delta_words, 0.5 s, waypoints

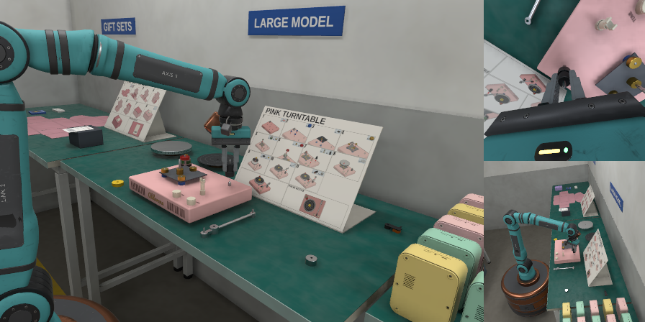R -24 346 1026, 0 100 0, -99 0 -10, 20. Base. Camera 460, 1 30 95, 100 -3 0

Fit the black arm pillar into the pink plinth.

R down 11 away 1 tipaway 0 close 20 B500500500
